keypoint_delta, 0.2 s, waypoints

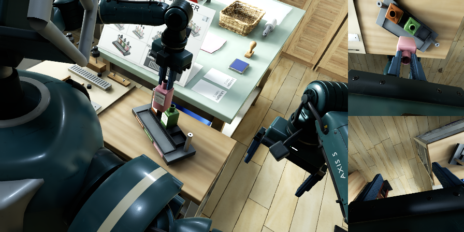R 292 456 338, 0 100 0, -79 0 61, 110. L 58 496 655, -1 100 0, 77 0 -64, 20. Base. Camera 1536, 11 69 72, 99 -16 0

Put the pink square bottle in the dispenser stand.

R499500501501499500500500498 L570520469478500510522500494 B500499500
